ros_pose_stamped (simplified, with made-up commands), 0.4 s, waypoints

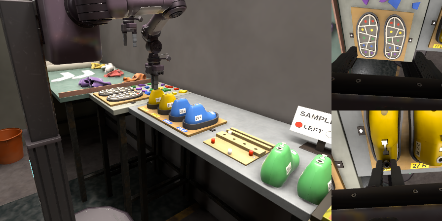R 459 55 127, 1 1 -100, 1 -100 -1, 13. L 482 359 328, 0 0 -100, 0 -100 0, 110. Base. Camera -178 -926 430, 55 76 -35, 81 -59 0
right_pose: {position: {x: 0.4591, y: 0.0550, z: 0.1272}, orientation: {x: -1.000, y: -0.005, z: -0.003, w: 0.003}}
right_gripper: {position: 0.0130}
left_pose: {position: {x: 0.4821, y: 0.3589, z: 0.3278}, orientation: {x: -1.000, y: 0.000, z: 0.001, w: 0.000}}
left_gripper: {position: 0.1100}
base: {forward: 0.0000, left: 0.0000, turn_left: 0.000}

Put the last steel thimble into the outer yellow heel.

right_pose: {position: {x: 0.4590, y: 0.0547, z: 0.1244}, orientation: {x: -1.000, y: -0.005, z: -0.003, w: 0.003}}
right_gripper: {position: 0.0000}
left_pose: {position: {x: 0.4822, y: 0.3589, z: 0.3278}, orientation: {x: -1.000, y: 0.000, z: 0.001, w: 0.000}}
